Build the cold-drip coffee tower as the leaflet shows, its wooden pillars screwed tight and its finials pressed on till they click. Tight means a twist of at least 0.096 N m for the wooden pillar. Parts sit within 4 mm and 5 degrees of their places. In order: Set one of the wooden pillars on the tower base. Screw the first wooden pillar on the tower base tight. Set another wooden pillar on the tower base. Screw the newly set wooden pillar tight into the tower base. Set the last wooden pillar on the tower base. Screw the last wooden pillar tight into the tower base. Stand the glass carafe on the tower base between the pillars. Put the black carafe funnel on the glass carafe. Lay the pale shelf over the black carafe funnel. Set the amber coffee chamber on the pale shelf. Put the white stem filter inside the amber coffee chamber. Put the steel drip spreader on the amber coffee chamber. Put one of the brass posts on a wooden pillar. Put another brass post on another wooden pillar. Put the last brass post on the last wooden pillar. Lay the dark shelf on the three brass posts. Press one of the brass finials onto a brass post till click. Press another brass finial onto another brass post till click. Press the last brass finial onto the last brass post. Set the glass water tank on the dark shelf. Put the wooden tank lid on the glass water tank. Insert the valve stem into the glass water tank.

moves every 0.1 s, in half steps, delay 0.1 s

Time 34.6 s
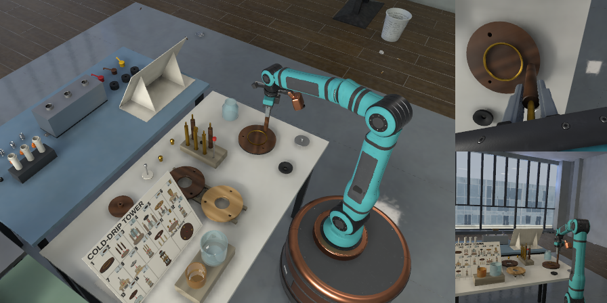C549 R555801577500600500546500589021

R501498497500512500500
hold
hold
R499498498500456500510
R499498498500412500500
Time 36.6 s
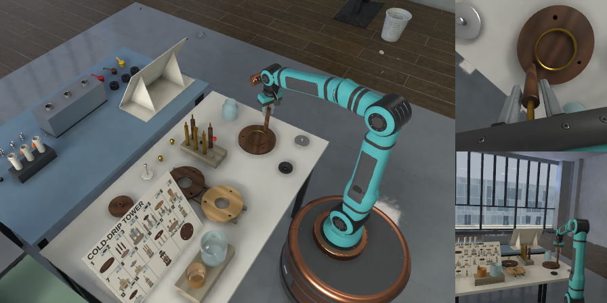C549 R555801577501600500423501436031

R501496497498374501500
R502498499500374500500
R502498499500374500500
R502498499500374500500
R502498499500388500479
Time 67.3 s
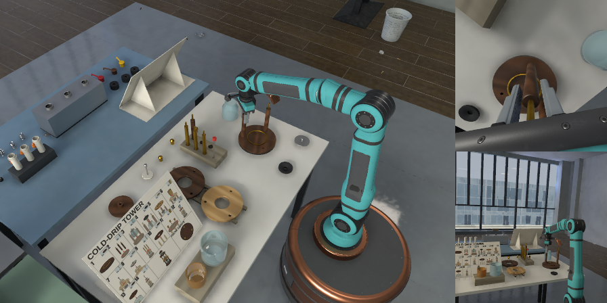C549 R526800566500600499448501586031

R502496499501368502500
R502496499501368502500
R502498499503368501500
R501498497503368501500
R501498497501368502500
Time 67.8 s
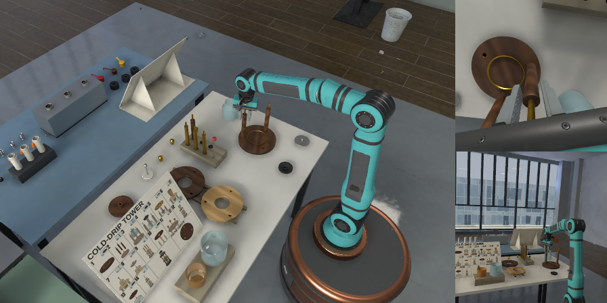C549 R526800566500600500400500501031

R502498499500370500500
R502498499500370500500
R502498499500368500500
R502496499500368500500
R500498500498368501500
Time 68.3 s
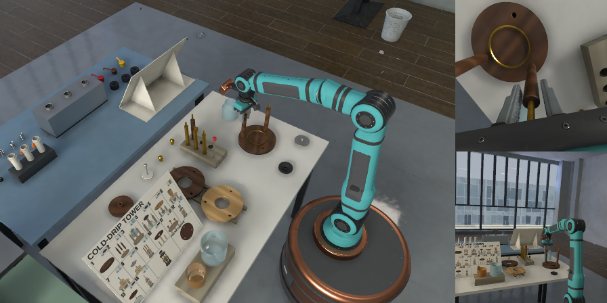C549 R526800566500600500446501416031

R500498500498368501500
R502498499498368501500
R502496499500368500500
R502496499500368500500
R502498499500368500500
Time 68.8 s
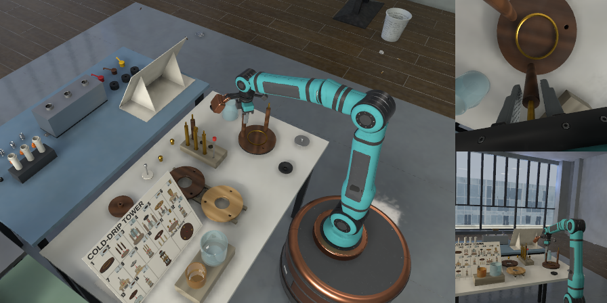C549 R526800566500600500544500410031

R502498499500370500500
R502498499499370498500
R502498499499368498500
R501498497499368498500
R501498497500368500500
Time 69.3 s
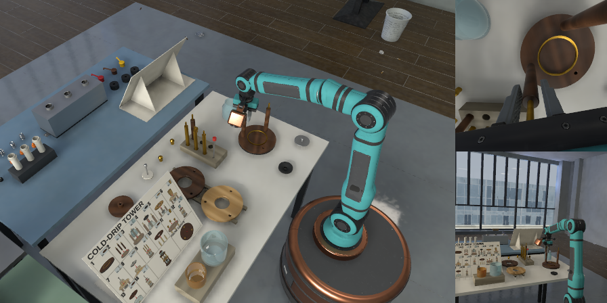C549 R526800566500600500599500490031

R502498499500384500479
R500498500500458500500
R500498500499544498500
R502498499500608500500
R502498499500630500500
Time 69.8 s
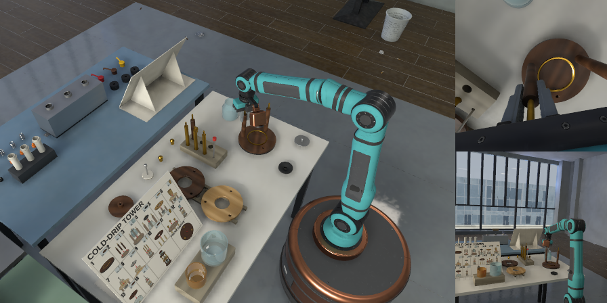C549 R526800566500600500596500526021

R502498499500636500500
R502498499500634500500
R502498499500634500500
R502498499500632500500
R503498501500632500500
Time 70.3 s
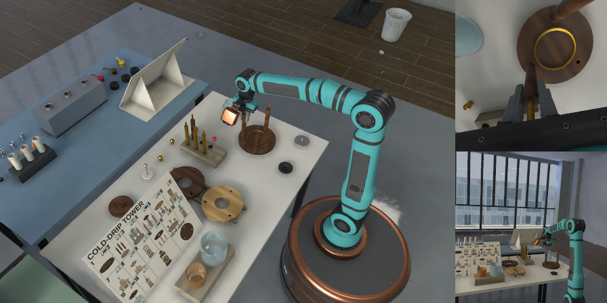C549 R525800566500600500573500431021

R503498501500632500500
R502498499500632500500
R502498499500632500500
R502498499500632500500
R503498498500632500500
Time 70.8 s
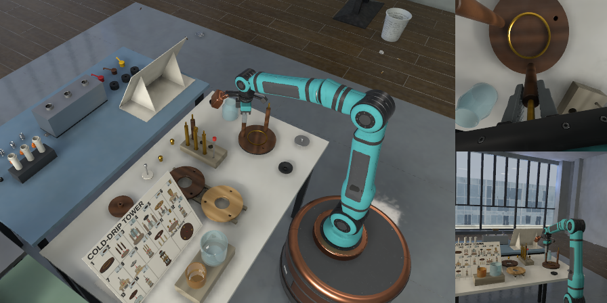C549 R525800566500600500480500402021

R503498498500632500500
R503498498500632500500
R502498499500632500500
R502498499500632500500
R502498499500632500500
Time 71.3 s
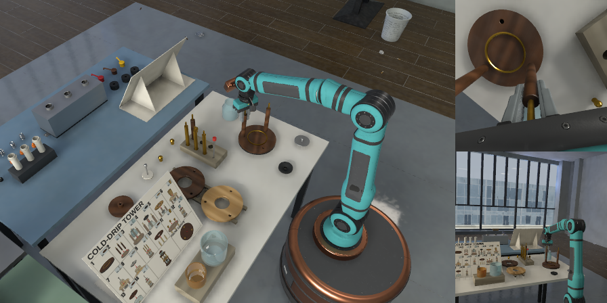C549 R525801566500600500406500466021

R502498499502632499500
R502498499502632499500
R502498499500632500500
R502498499500632500500
R502498499500632500500
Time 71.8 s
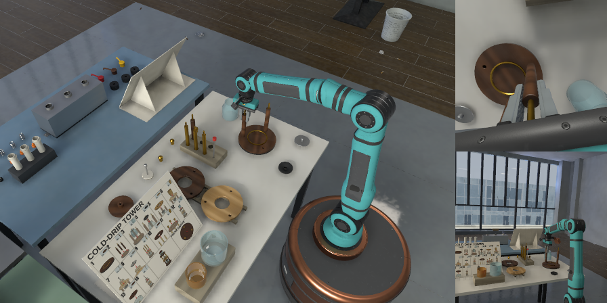C549 R526801566500600500421500562021

R501498497500632500500
R501498497500632500500
R502498499500630500500
R502498499500624500500
R502498499500586500500
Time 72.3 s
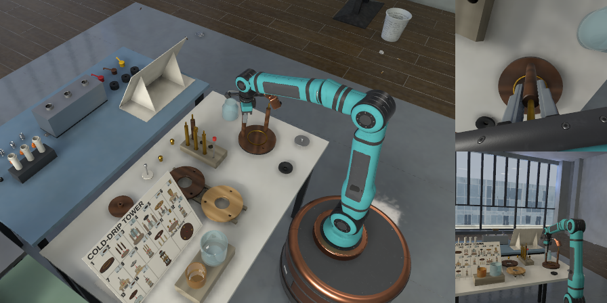C549 R526801566500600500511500599021

R500498500500544500500
hold
hold
hold
R502498499500458500510
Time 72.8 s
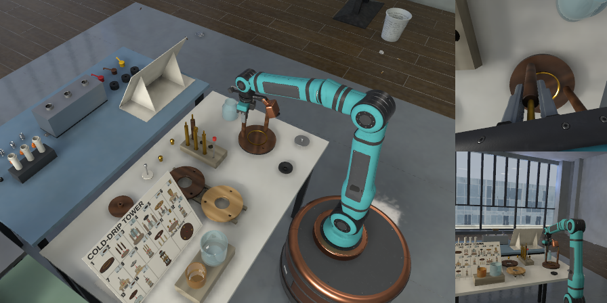C549 R526801566500600500539500592021

R502498499500416500500
R502498499500384500500
R502496499500378500500
R502496499500378500500
R502498499502378499500
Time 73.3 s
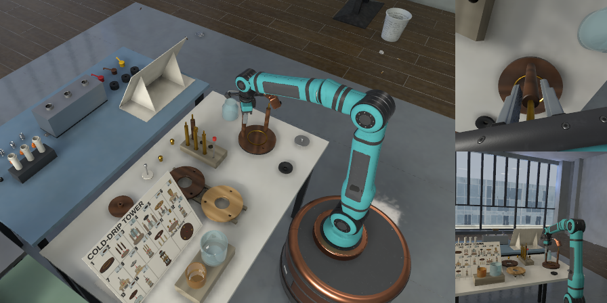C549 R526801566500600499472501596031

R501498497503378501500
R501498497501378502500
R502498499500378500500
R502498499500378500500
R500498500500378500500
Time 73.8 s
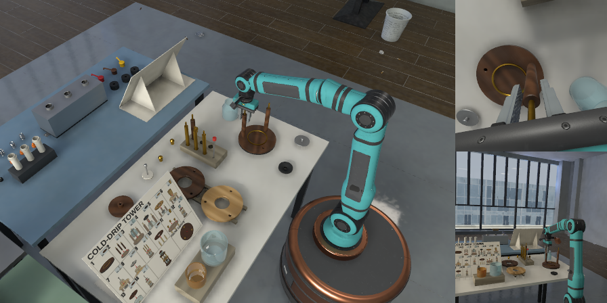C549 R526801566501600500406501534031

R502496499501378502500
R502496499501378502500
R502498499501380502500
R502498499500380500500
R502498499500378500500
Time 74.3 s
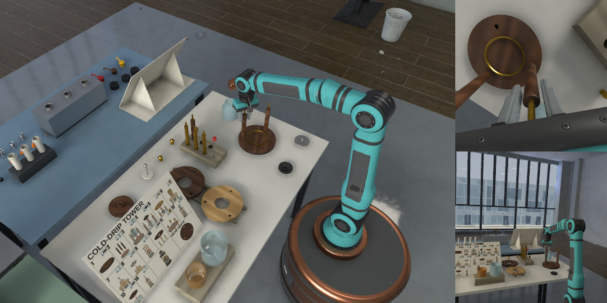C549 R526801566500600500417500444031

R502498499500378500500
R502498499498378501500
R502498499498378501500
R502496499498378501500
R501496497500378500500
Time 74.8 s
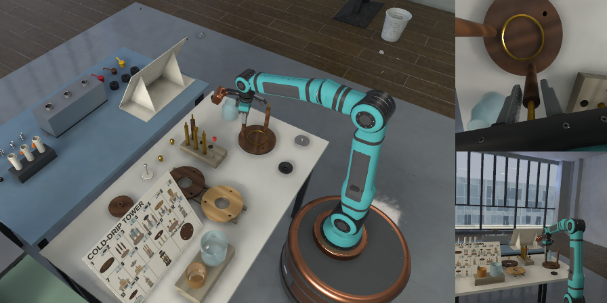C549 R526801566500600500497500400031

R501498497500392500479
R500498500500464500500
R500498500500546500500
R502498499500606500500
R502498499500626500500
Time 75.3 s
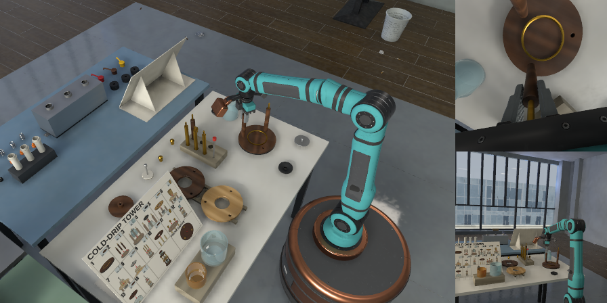C549 R525801566500600500529500404021

R502498499500630500500
R502498499500630500500
R502498499501628502500
R502498499501628502500
R502498499500628500500
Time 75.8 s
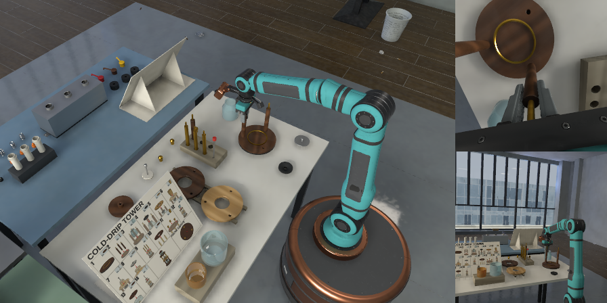C549 R526801566500600500435500424021

R502498499500628500500
R502498499500626500500
R502498499500626500500
R502498499500628500500
R502498499502624499500
